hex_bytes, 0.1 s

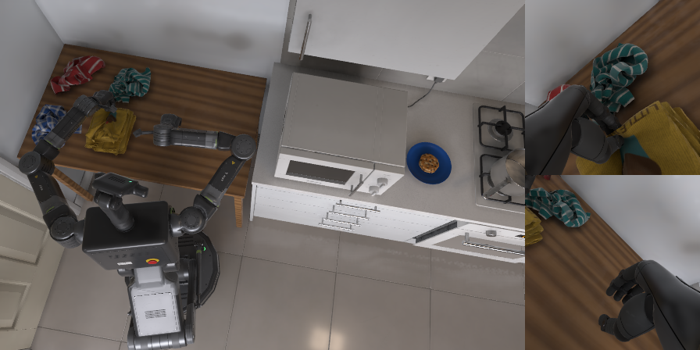R -326 1489 729, 0 100 5, -1 -5 100, 30, tips 15 24 124, 21 69 125, 4 69 125, -12 69 122, -27 72 109. L -625 1597 895, 1 100 3, -17 3 -99, 0, tips 14 -32 123, 21 -47 124, 5 -46 125, -12 -47 122, -28 -49 109. Base. Camera 2441, 5 94 34, 100 -5 0

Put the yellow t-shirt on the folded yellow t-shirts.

800800800800800800B068008008008008008008008008008008008008008008008017EF7FF800800800FFF800800800800800800800800800800800800800800800800800800
